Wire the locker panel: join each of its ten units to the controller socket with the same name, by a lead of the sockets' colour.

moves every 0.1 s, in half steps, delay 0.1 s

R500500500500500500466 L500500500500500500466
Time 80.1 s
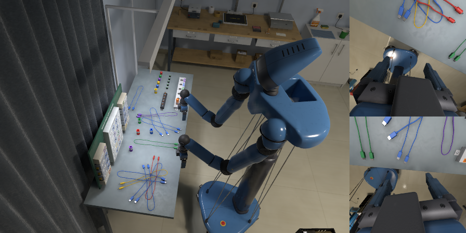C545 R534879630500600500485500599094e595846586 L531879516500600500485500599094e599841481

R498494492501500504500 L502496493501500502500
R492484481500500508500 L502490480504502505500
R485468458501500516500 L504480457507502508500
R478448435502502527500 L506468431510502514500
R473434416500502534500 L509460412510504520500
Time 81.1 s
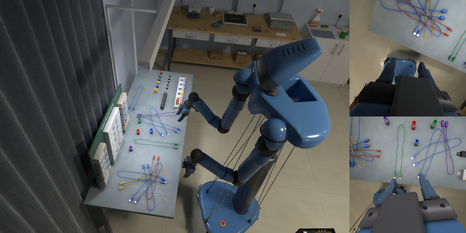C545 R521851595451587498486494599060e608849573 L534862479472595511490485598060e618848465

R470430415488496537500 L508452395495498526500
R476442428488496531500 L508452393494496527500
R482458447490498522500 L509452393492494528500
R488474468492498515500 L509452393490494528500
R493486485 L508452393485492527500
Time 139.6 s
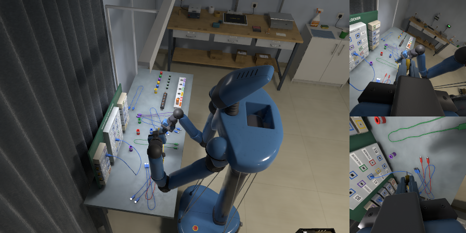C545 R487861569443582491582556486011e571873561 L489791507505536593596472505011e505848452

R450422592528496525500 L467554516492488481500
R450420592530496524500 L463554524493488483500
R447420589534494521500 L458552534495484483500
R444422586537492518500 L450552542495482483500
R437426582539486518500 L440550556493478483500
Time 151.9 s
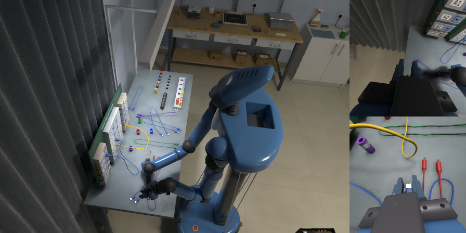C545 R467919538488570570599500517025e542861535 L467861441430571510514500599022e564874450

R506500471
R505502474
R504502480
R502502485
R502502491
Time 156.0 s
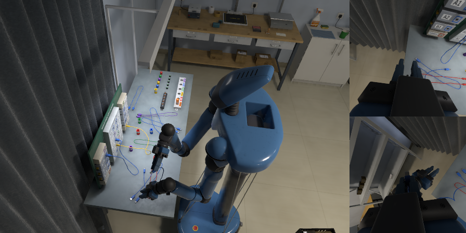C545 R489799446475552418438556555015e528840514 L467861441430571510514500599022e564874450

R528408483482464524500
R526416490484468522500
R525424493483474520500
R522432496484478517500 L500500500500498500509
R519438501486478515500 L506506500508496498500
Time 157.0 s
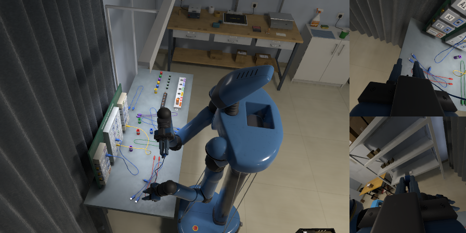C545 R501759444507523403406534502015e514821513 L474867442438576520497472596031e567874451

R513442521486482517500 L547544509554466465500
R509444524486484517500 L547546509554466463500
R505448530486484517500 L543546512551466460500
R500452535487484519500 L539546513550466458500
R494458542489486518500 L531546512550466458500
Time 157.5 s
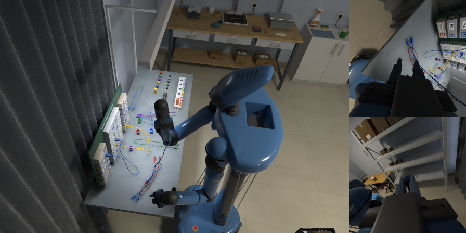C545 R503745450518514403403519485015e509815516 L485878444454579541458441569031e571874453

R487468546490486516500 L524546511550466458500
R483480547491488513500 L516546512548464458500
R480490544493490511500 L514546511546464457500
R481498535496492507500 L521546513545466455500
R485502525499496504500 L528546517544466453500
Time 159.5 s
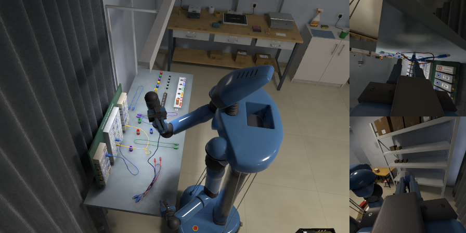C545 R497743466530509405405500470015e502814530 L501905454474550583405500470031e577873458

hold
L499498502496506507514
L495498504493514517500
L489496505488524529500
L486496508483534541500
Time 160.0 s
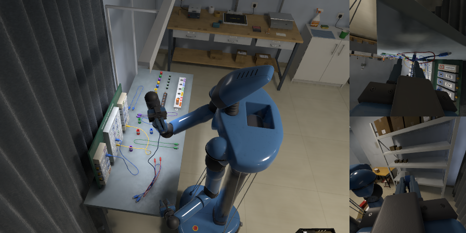C545 R497743466530509405405500470015e502814530 L500905455475551582403490477031e576874457

L482496510477544549500
L480496510476548553500
L478494511479550554500
L478496511479550554500
L479496513479550554500
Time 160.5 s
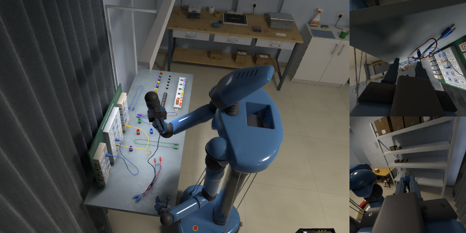C545 R497743466530509405405500470015e502814530 L495904457484557581416450519045e572874453

L479496513479552554500
L481496512480554552500
L480498510482554551500
L478498511482554551500
L478498511482554551500
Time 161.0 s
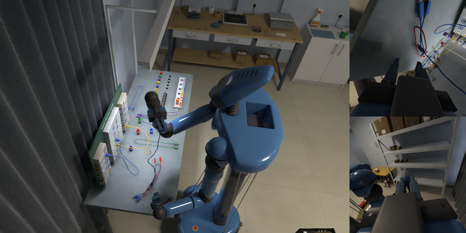C545 R497743466530509405405500470015e502814530 L490904460492566575470427561045e566874450

L479500513483556549500
L479500513483558549500
L476500511483560547500
L476500511484560544500
L477502513486562544500
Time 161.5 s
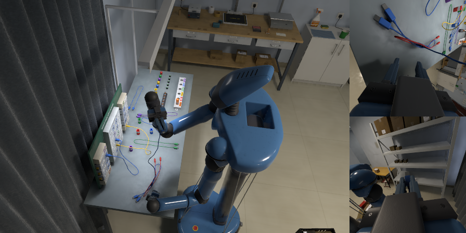C545 R497743466530509405405500470015e502814530 L483904464498575566540440569045e560873448

L477504513486562544500
L477506513485564540500
L477506513484566538500
L477508515486566538500
L477510515488566535500
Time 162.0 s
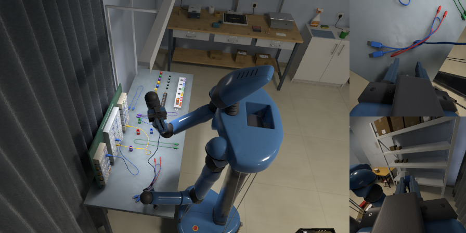C545 R497743466530509405405500470015e502814530 L477905467504584555590474533045e552872448

L477512515486570529500
L478516517485572527500
L482524518485570521500
L487532519486568517500
L490540516490552509500
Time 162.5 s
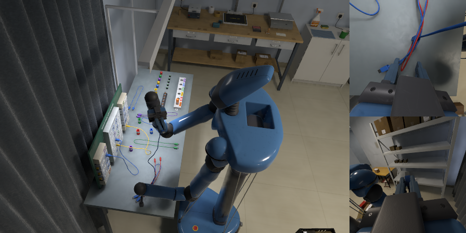C545 R497743466530509405405500470015e502814530 L471911473513592536593501464045e541870452

L493546512492532502500
L496536507496516499500
L499522502498504499460
L500510500500500500460
L502504499500498500460
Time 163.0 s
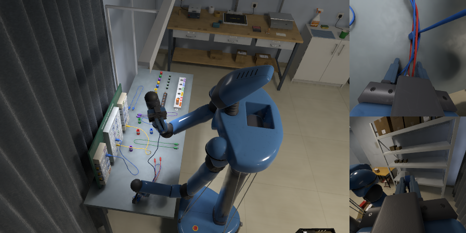C545 R497743466530509405405500470015e502814530 L469920475519594528583500445045e538869453

hold
L500498500500500500500
L500498500500500500466
hold
hold
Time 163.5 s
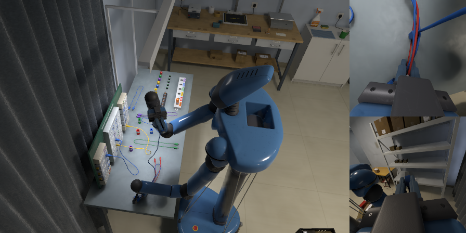C545 R497743466530509405405500470015e502814530 L469920475519594528583500445007e538869453

hold
hold
R499502504502506506500
R497504509504516513500
R493508517506532521500
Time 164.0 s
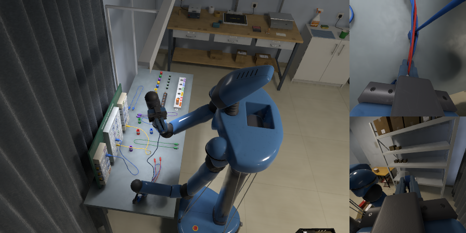C545 R497743467526510404404497473015e502814530 L469920475519594528584500445006e538869453

R487510525507548529500
R479508534505560532500
R470502540502566529500
R466496546496570522500
R464492553490570516500
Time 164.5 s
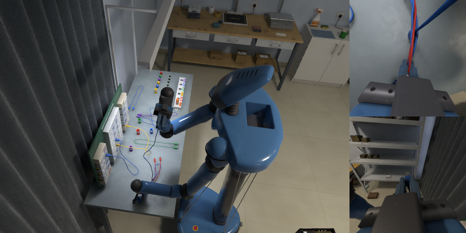C545 R492745474479515403405475517015e503816530 L469920475519594528584500445006e538869453

R464488561484568509500
R466488567480566502500
R469492570477562494500
R469498572476560490500
R470504574476560489500
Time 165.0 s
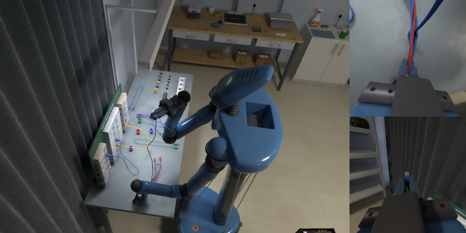C545 R483743491426501433435477572015e508819521 L469920475519594528584500445006e538869453

R475510576475560487500
R482518580476560484500
R492524584478560482500
R504530589480560481500
R514536596482562480500
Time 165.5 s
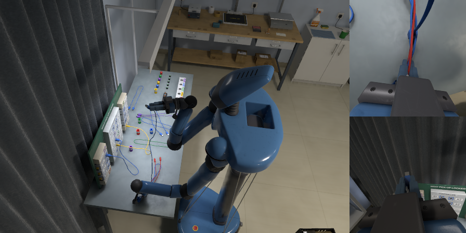C545 R477746513402502483483503598015e516821510 L469920475519594528584500445006e538869453

R525540605482564480500
R538542612482568480500
R550542619482572480500
R560540622484574482500
R561538626490576482500
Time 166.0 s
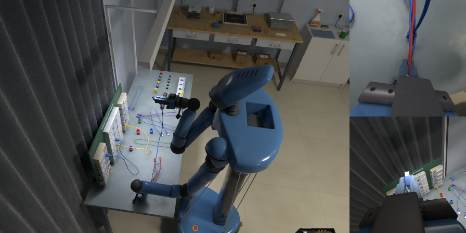C545 R488758546414523545550520584015e520821504 L469920475519594528584500445006e538869453

R557534627495576485500
R548528632502576487500
R538522633509572487500
R528518629511566488500
R523516618511556488500
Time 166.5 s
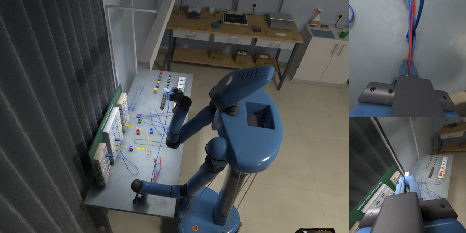C545 R501766578460532586592513538015e512826521 L469920475519594528584500445006e538869453

R520514609512548490500
R517514599510540493500
R514514590510534493500
R512512582508528493500
R511514578509524495500
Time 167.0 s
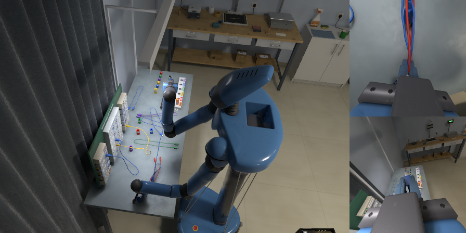C545 R506771607505524597600503495015e510836551 L469920475519594528584500445006e538869453

R513514578507522496500
R512514576507520496500
R510512576507518496500
R510512576507516496500
R510514576508514498500
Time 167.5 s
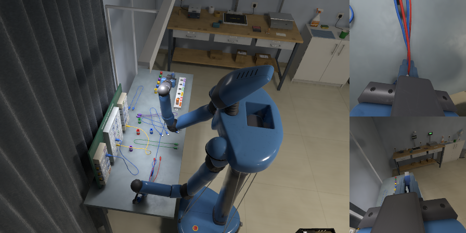C545 R509775629526516595596500474015e515842570 L469920475519594528584500445006e538869453

R510514574508510498500
R509514570508508498500
R508512560506506498500
R506510548504504499500 L500500500
R505504532502504501500
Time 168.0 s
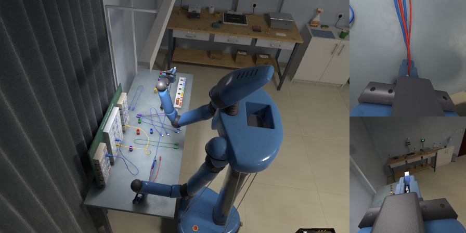C545 R512779650537509593593499463015e522846583 L469920475519594528584500445006e538869453

R503502518
R502500506502500499500
hold
R500498500
hold
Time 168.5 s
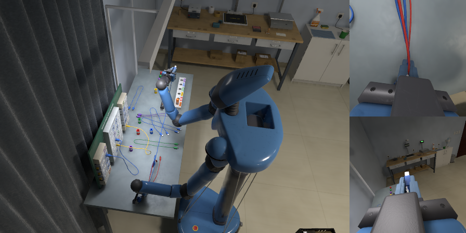C545 R513780653538508592593500462015e523846585 L469920475519594528584500445006e538869453

hold
hold
hold
R505500511
R510500526
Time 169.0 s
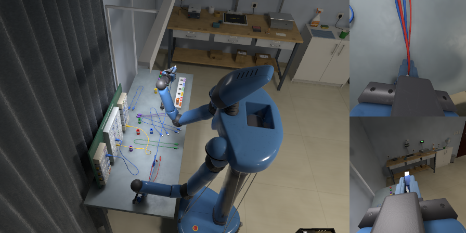C545 R513780654538508592593500462015e523846585 L469920475519594528584500445006e538869453

R513500544
R517500556
R518502559
R517500556
R512500540
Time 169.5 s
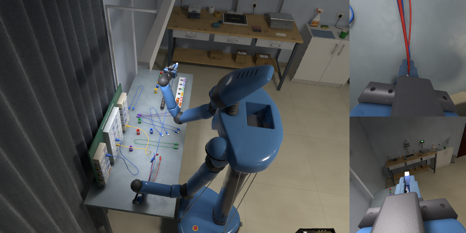C545 R516780665538508592592500462015e526846592 L469920475519594528584500445006e538869453

R509500522
R505498509
hold
hold
R500500500
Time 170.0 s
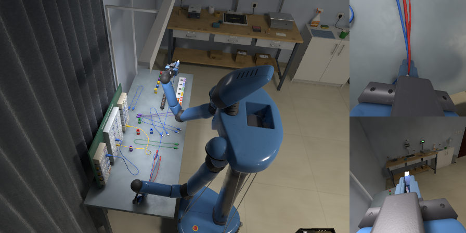C545 R518780672538508592593500462015e528845596 L469920475519594528584500445006e538869453

hold
hold
R498504488498500499500
R495512470496500499500
R489520443493498498500
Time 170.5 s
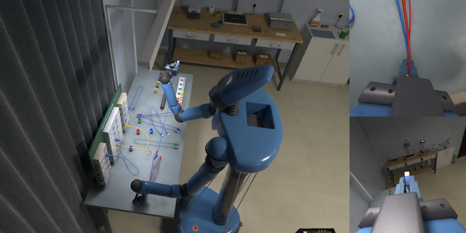C545 R518781671538509592593499462015e528846595 L469920475519594528584500445006e538869453

R483528415490494495500
R477532394488490495500
R475530382488488495500
R472524379489482497500
R470518380487478500500
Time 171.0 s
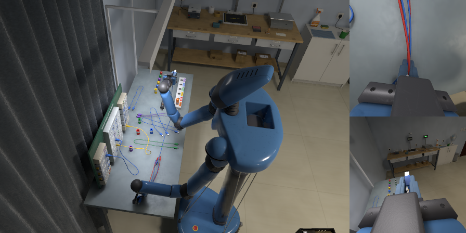C545 R512788647531516594595493469015e526851580 L469920475519594528584500445006e538869453

R468510380488474502500
R468504378490470503500
R465498377489464505500
R463494377490458507500
R463490376488452510500
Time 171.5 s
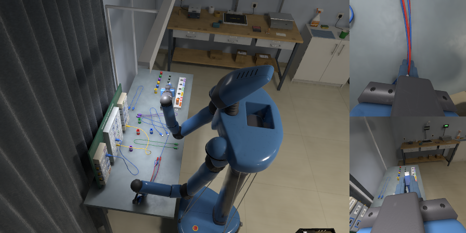C545 R503791614505526597600493497015e524852558 L469920475519594528584500445006e538869453

R458488375487448512500
R448486376487442512500
R438484379489436512500
R427482382491432511500
R419478384493430511500
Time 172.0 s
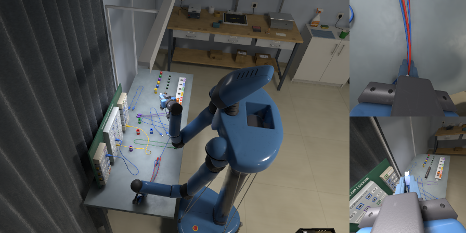C545 R490788580454533582588505547015e523848535 L469920475519594528584500445006e538869453

R415474386495426510500
R418470387497424509500
R430466392497428511500
R444460398498430513500
R462456407498432513500
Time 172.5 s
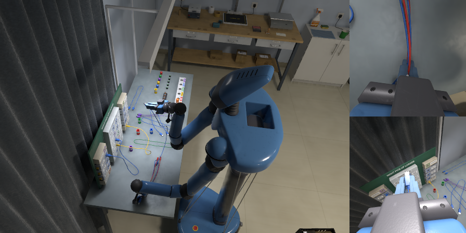C545 R469781550411530535540514591015e521843529 L469920475519594528584500445006e538869453

R477452415500434513500
R492450425502438514500
R504448436503440516500
R517442447503442516500
R529438458505444517500
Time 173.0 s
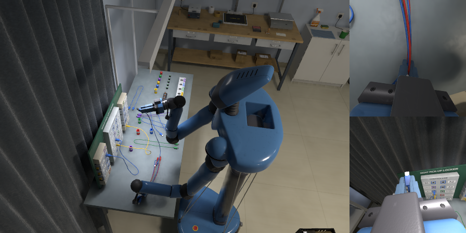C545 R463767527405517474476514596015e510835541 L469920475519594528584500445006e538869453

R539438470507446517500
R546438480507448517500
R548440492506452513500
R544444499507458508500
R537450504504464505500
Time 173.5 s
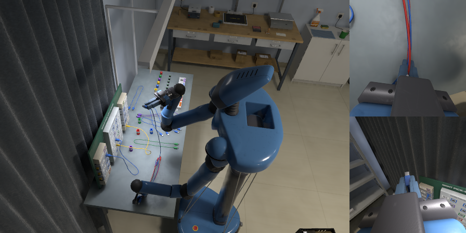C545 R473752520423508437437503578015e502825557 L469920475519594528584500445006e538869453

R527460506501472502500
R517472507500480500500
R509482503500488500500
R504490501
hold
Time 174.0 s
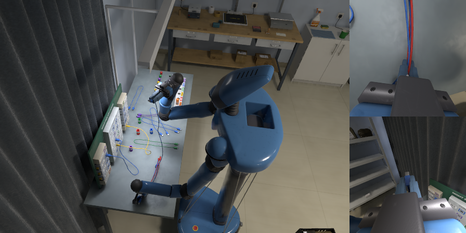C545 R479743522439508421421500561015e499816570 L469920475519594528584500445006e538869453

hold
hold
hold
hold
hold
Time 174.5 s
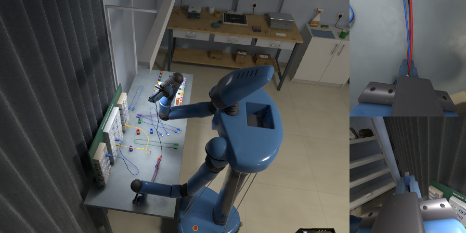C545 R480742522439508421421500561015e499816570 L469920475519594528584500445006e538869453

hold
hold
hold
hold
hold
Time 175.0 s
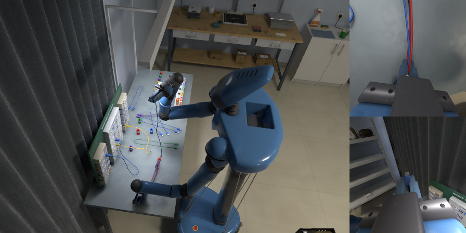C545 R479742522439508421421500561015e499816570 L469920475519594528584500445006e538869453

hold
hold
hold
hold
L500498500500500500517
hold
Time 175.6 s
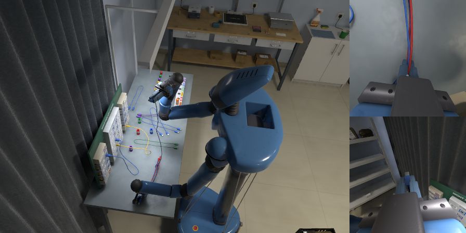C545 R479742522439508421421500561015e499816570 L469920475519594528584500445006e538869453

hold
hold
hold
hold
L500498500502498499500
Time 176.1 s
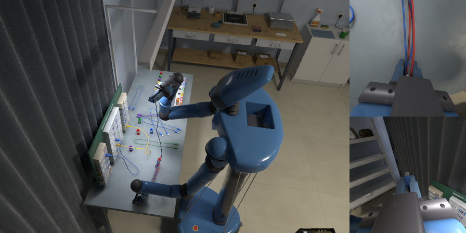C545 R480742522439508421421500561015e499816570 L469920475519594528584500445023e538869453

L501494502501490498500
R504498501500498500500 L501486502503476495500
R512498498500496500500 L503476503505458490500
R524498497500492500500 L504468505508444485500
R540498494501486502500 L506464505510436478500
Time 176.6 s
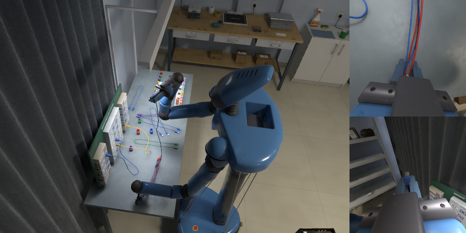C545 R481742521441508420420500559015e499815571 L469916476516592536594496467023e539869452

R552496493501482502500 L510462505513434475509
R558494491501480502500 L514462506512434471500
R560494490501480502500 L519464507514436469500
R560496492502478499500 L521466508513436467500
R560496492502478501500 L524468510514438462500
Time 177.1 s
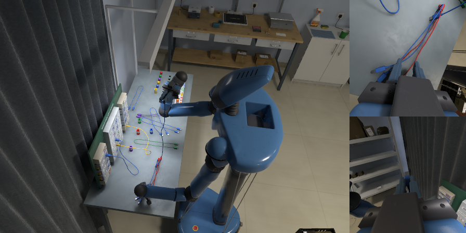C545 R496741519455508411411498545015e499813576 L473906477511583554592471525032e544871450

R560494492501480502500 L526472511515440460500
R560492492501480504500 L528474510515442458500
R558490491503480503500 L532478509513444454500
R555490488503482503500 L534482509513446452500
R550486485499480504500 L536486510512448450500
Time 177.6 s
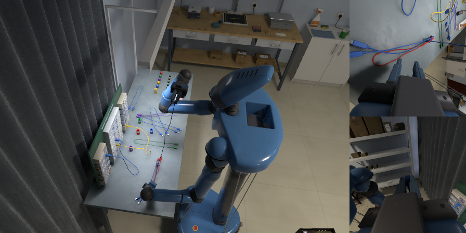C545 R513739517474509404403495526015e498807581 L482899480507571570542434562032e555873449

R529486485499484502500 L536488510511452447500
R491492492499494496500 L536492510510454445500
R466500498498502492500 L537496512510454443500
R461504501498504492500 L536498514509456441500
R471504500500504494500 L535502512507460439500
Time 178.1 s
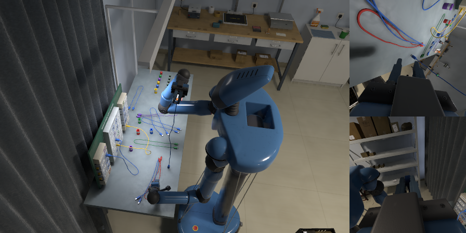C545 R512738515480508402402498520015e498807579 L491897483507561579481423561032e563874450

R484502501 L535506512504462438500
R492502500 L533510513504464436500
R496506501 L532514515501466435500
R500514500 L527518515499468434500
R500522500 L521520515496470437500
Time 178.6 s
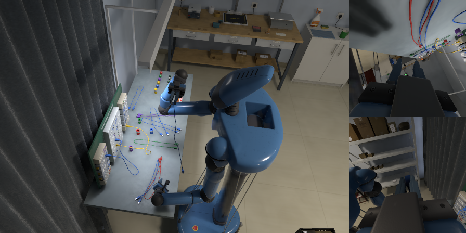C545 R509739515479509403402500521015e498810577 L500899487513553584423452543032e570874452

R500520500 L517522514495472441500
R500510500 L512520513493476450500
L507516510495482462500
R502500499 L504512505497488476500
L502506501498492486500
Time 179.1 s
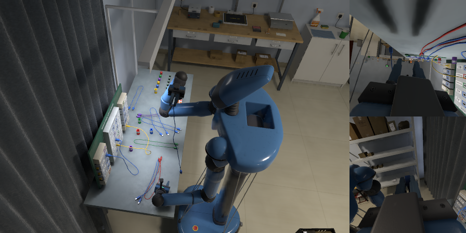C545 R509743515479509403402500521015e499814577 L503905490519549585403497523032e571874452

hold
L500500500
hold
hold
hold
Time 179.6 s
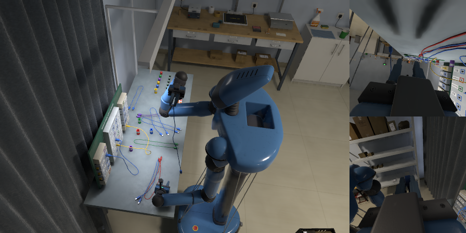C545 R509743515479509403402500521015e499814577 L503905490519549585402500522032e572874452

hold
hold
hold
R506496500
R514490498
R524482497499498502500
